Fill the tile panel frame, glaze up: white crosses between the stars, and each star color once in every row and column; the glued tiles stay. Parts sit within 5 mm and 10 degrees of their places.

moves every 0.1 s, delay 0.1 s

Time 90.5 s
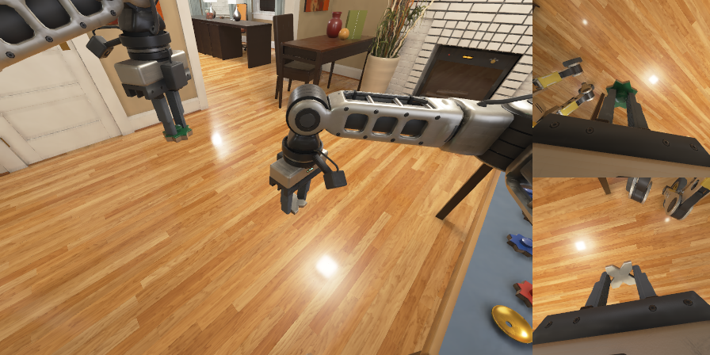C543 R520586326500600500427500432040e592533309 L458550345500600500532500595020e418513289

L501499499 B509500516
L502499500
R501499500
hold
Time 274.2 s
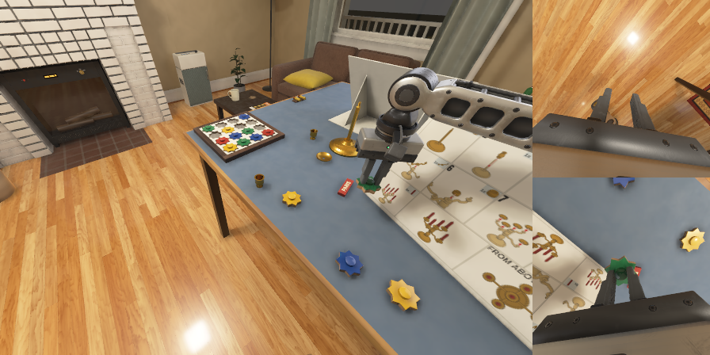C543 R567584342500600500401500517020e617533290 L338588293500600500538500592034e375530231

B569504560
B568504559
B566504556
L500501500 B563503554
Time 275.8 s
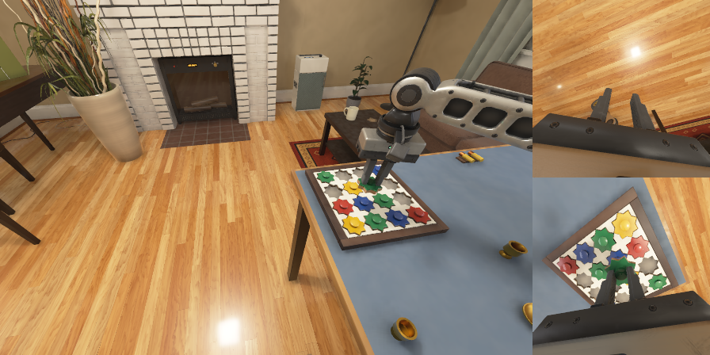C543 R568584342500600500401500517020e617533289 L338588294500600500538500592034e375530232

hold
hold
hold
R505501504
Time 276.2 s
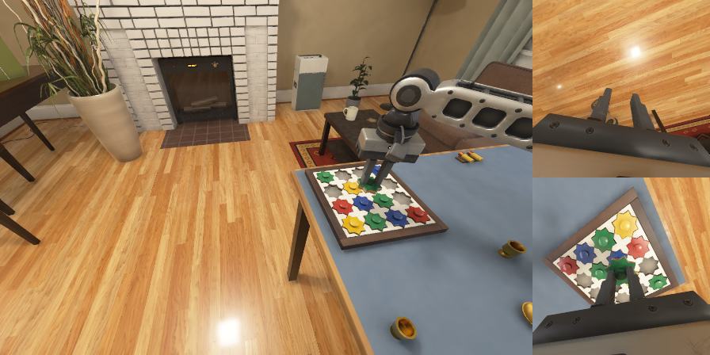C543 R568584342500600500401500517020e617533289 L338588294500600500538500592034e375530232

R512502509
R522503516
R531504522
R537505526
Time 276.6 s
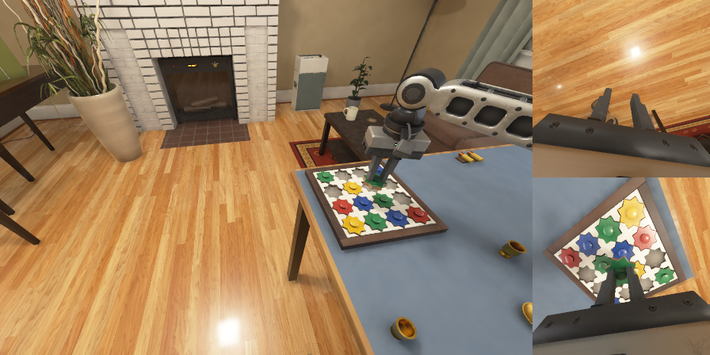C543 R575585347500600500401500517020e618533289 L338588294500600500538500592034e375530232

R539506528
R537509528
R534512525501501500500
R525516518
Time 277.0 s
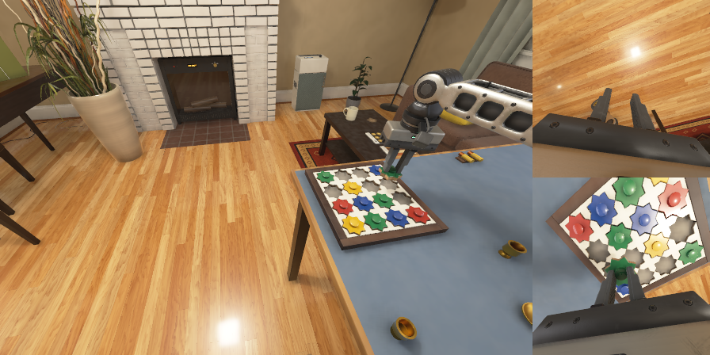C543 R591589359500600500402500517020e616534291 L338588294500600500538500592034e375530232

R516518512
R508516506500500499500
R502512502
hold
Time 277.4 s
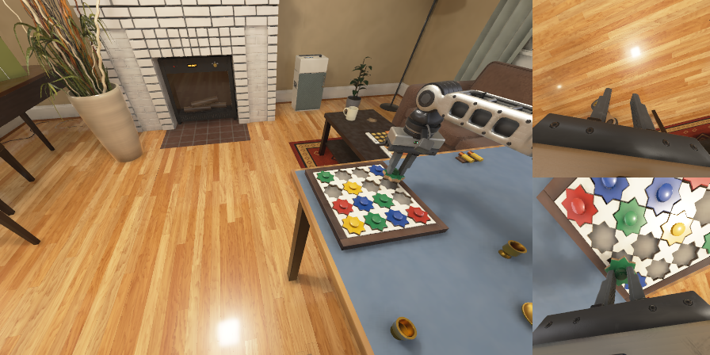C543 R598596364500600500402500518020e614537293 L338588294500600500538500592034e375530232

R499502499
hold
R500500500
hold
hold
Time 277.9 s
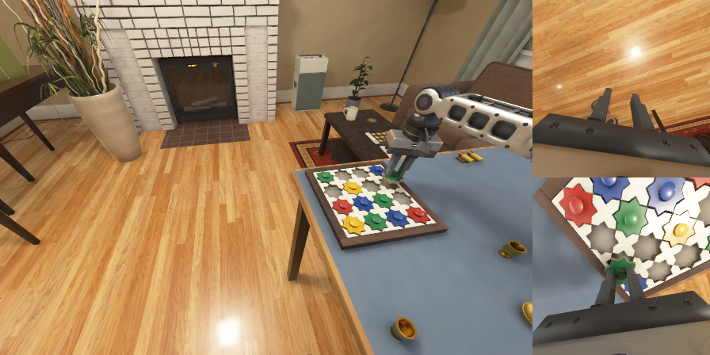C543 R598597364500600500402500518020e614537293 L338588294500600500538500592034e375530232

R500502500
R500506499
R500508499
R501509499
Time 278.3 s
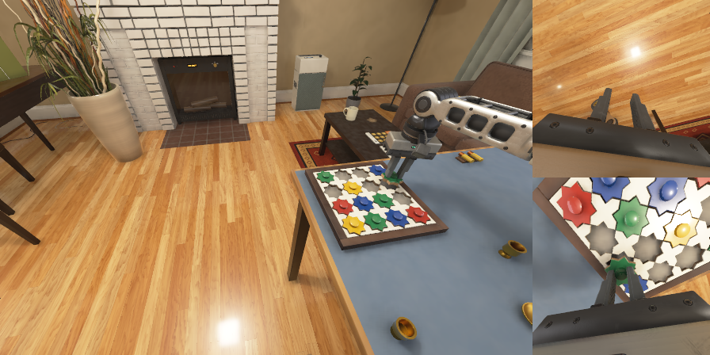C543 R597599363500600500402500518020e614538293 L338588294500600500538500592034e375530232

R501509500
R500508500e499499502
R500507500
R500506500
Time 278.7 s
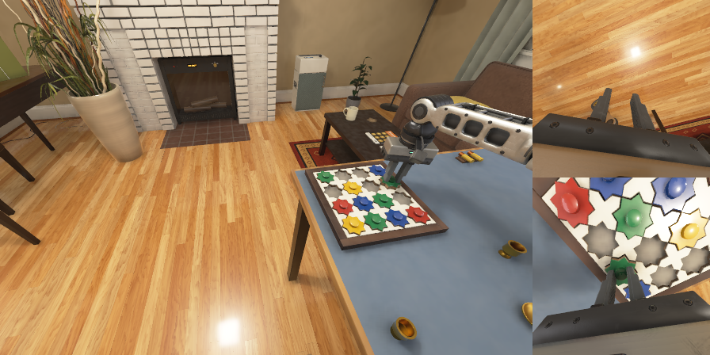C543 R598603363500600500402500518020e614539293 L338588294500600500538500592034e375530232

R500505500
R500504500
hold
hold
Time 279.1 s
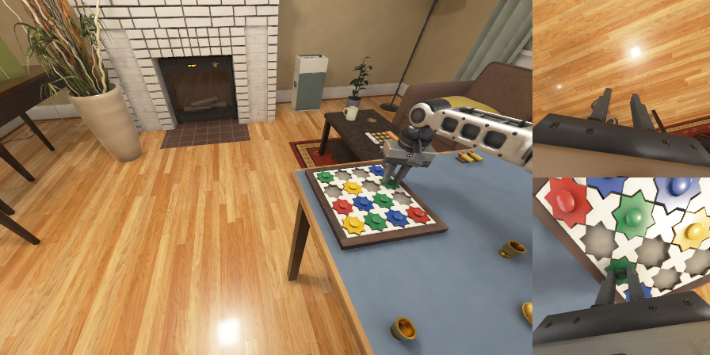C543 R598605363500600500402500518020e613539293 L338588294500600500538500592034e375530232

R500501500500500500514
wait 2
R500500500
R500499500
R500493500
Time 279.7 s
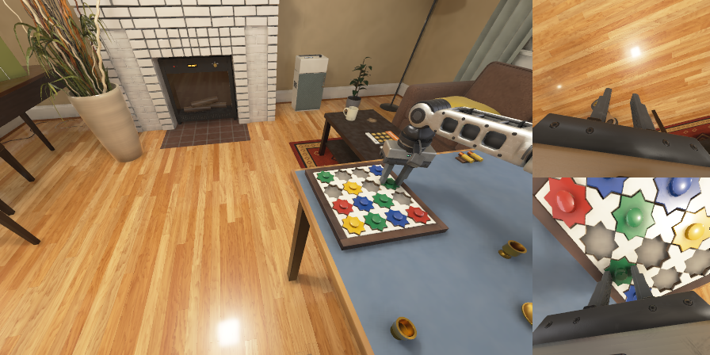C543 R598605363500600500402500518034e613539293 L338588294500600500538500592034e375530232

R501484500
R505473497
R511465494
R520462489
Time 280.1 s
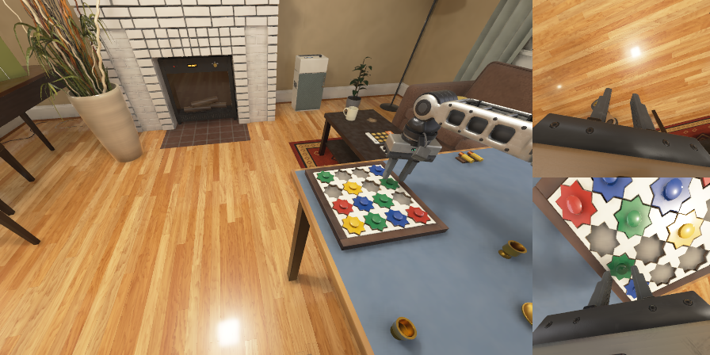C543 R599598363500600500402500518034e615537292 L338588294500600500538500592034e375530232

R529463484
R534466480
R535468480
R536469480
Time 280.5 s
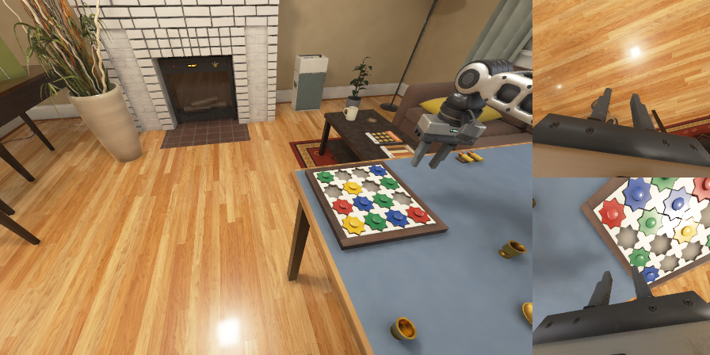C543 R610582356500600501402500518034e621532285 L338588294500600500538500592034e375530232

R537469480
R537469479
R536469480
R536469480
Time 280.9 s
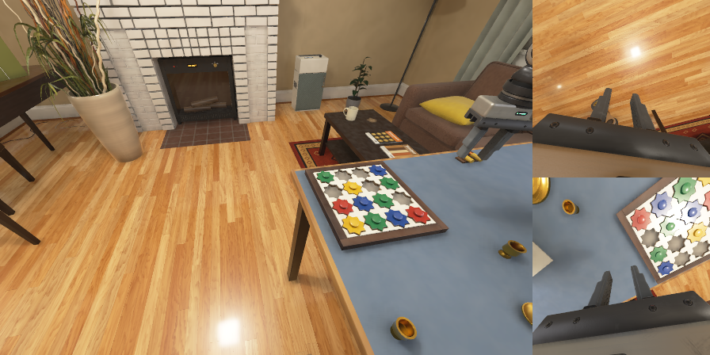C543 R626568347500600501402500518034e625529277 L338588294500600500538500592034e375530232

R536469480
R536469480
R535471480e500489498
R528476484e500484498
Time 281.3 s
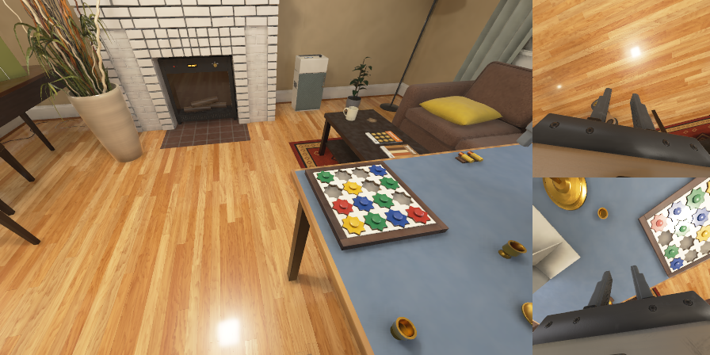C543 R642554338500600501402499518034e627526273 L338588294500600500538500592034e375530232

R522481488e499483497
R520484490e498484497
R520483489e498483499
R520482489e497482502
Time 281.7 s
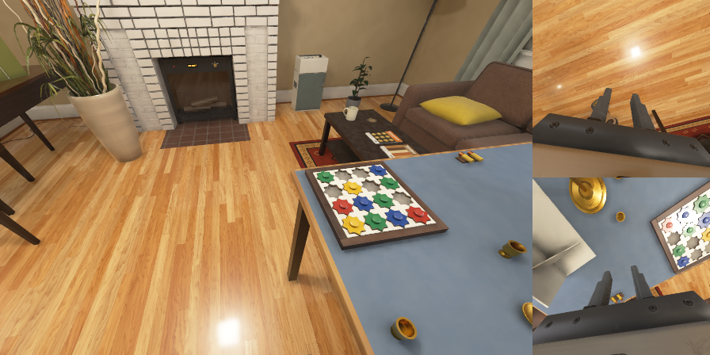C543 R653544332500600500402500518034e627519272 L338588294500600500538500592034e375530232

R516485491e496486501
R511491494e497490502
R507495497
hold
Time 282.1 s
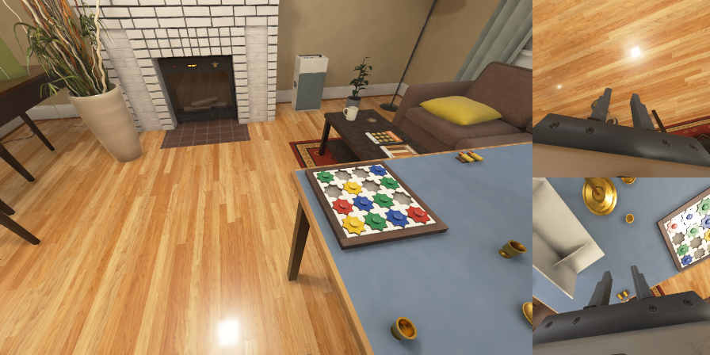C543 R661538328500600500402500518034e625513272 L338588294500600500538500592034e375530232

hold
hold
B496500500
B486500502
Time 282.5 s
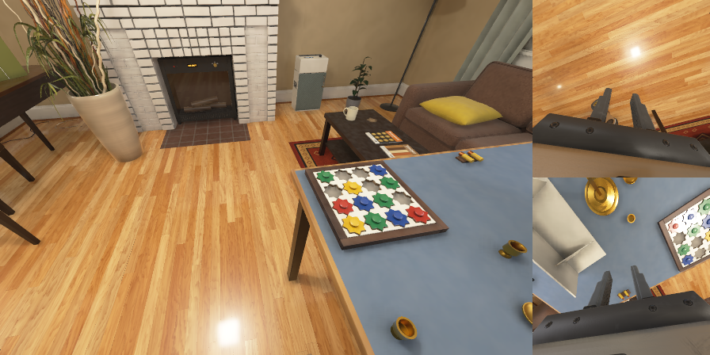C543 R661537328500600500402500518034e625512273 L338588294500600500538500592034e375530232

B474500504
B462500505
B452500506
B445500508
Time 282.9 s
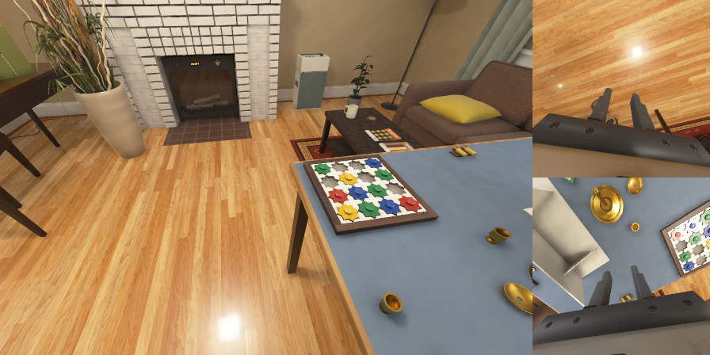C543 R661537328500600500402500518034e625512275 L338588294500600500538500592034e375530235

B440499509
B437499509
B437499508
B439500508
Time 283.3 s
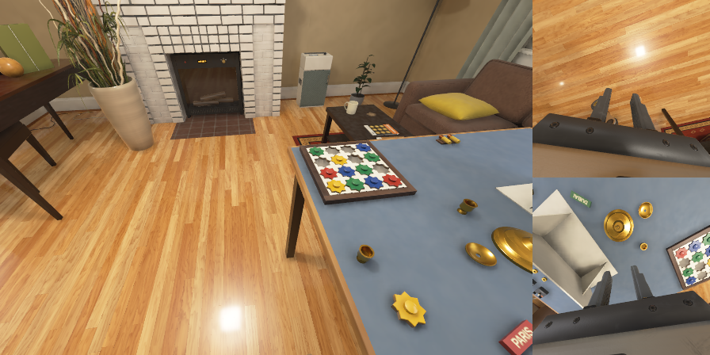C543 R661537328500600500402500518034e624512276 L338588294500600500538500592034e374530236

B444500508
B451500507
B459500505
B470500504
